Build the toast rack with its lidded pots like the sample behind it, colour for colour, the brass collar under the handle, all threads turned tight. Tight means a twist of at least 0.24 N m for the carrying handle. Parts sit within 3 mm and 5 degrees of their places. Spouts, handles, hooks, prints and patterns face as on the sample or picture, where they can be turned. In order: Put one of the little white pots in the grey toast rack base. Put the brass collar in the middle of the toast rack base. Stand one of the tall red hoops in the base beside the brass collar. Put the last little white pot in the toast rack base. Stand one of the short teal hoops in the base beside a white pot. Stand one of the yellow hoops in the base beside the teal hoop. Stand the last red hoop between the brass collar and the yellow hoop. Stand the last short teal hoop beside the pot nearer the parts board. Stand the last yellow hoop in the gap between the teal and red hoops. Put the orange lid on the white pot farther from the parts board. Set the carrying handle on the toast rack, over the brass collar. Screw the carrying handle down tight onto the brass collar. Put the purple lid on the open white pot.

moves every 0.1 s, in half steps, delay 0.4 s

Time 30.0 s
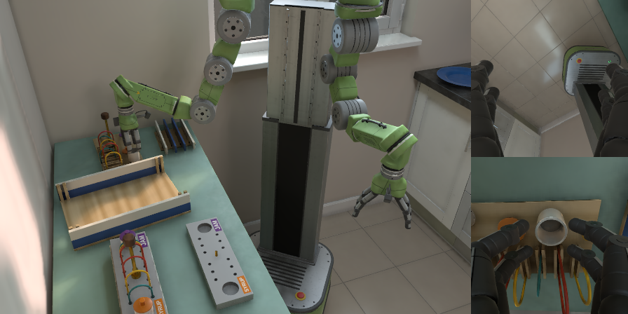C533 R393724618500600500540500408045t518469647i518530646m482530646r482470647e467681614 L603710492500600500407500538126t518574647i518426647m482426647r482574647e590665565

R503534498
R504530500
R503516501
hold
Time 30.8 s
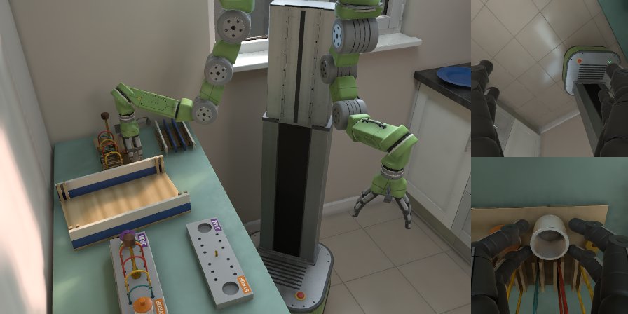C533 R393731618500600501540500408045t518469647i518530646m482530646r482470647e468682614 L603710491500600500407500538126t518574647i518426647m482426647r482574647e590665565

Rt500503499i500495499m500495499r500505499
Rt500499500i500499500m500499500r500501500
Rt500504499i500496499m500495499r500504499
Rt500508498i500490497m500490497r500510497
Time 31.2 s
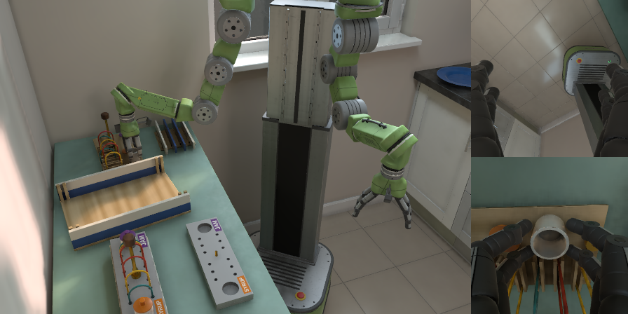C533 R393731618500600500540500408031t518477647i518523647m482524647r482477647e468682614 L603710492500600500407500538126t518574647i518426647m482426647r482574647e590665565

Rt500508498i500490497m500489497r500511497
hold
R503486501
R503472501i500490497
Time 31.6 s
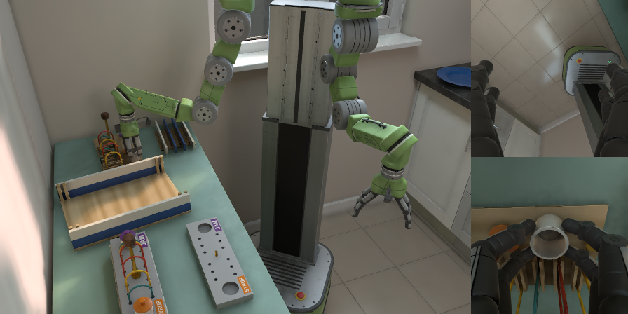C533 R393731618500600500540500408027t519478646i518521646m482522646r482478646e468682614 L603710492500600500407500538126t518574647i518426647m482426647r482574647e590665565

R501464502m500490497r500510497
R501466502t500507498
R501478502i500490497r500510497
Rm500490497
